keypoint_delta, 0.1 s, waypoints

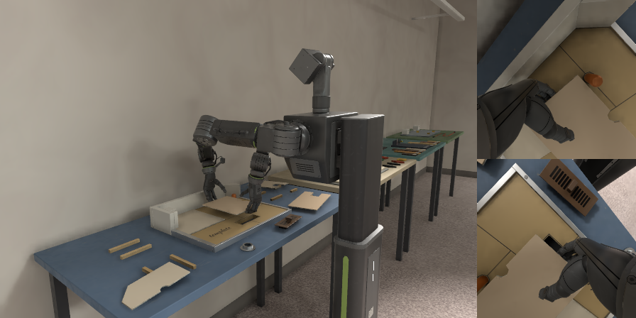R 23 462 1389, -62 62 49, 45 78 -43, 61, tips 13 3 105, 17 76 105, 3 76 105, -11 76 102, -23 78 91. L -89 462 1487, 58 61 -54, 49 -79 -37, 62, tips 13 -2 105, 18 -76 105, 3 -77 105, -11 -77 102, -23 -78 91. Base. Camera 527, 0 19 98, 100 2 0

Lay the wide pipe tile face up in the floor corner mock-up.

R502507501495496498500503496t500500500i500500500m500500500r500499500l500501500 L500506499503498500498505504t500500500i500500500m501499500r500501500l499500500 B500500500
